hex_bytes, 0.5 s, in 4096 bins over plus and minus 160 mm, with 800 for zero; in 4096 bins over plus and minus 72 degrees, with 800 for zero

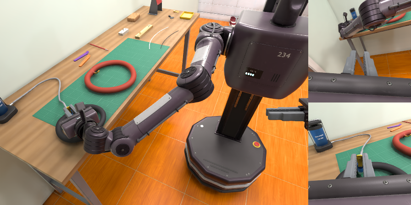R -323 488 459, -67 14 73, 74 5 67, 11. L 301 377 324, -95 23 22, 30 40 86, 16. Camera 564, -2 71 71, 100 3 0

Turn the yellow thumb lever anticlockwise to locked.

7FE7FD814800800800FFF8008007FF800800800DB8
